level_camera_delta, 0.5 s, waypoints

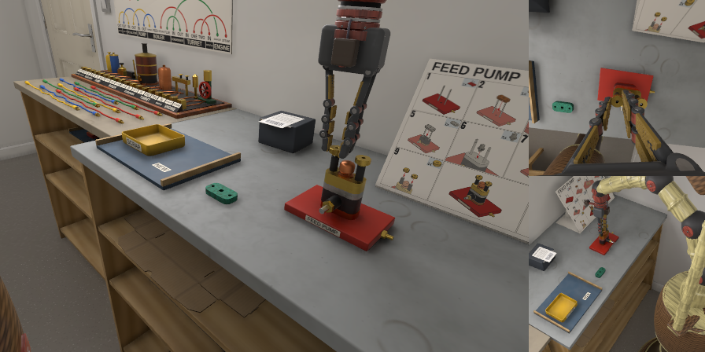R 136 189 524, 0 100 -1, 86 0 -51, 22. Camera 1194, 3 45 89, 100 -6 0

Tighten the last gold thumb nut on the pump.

R501500500501525500510
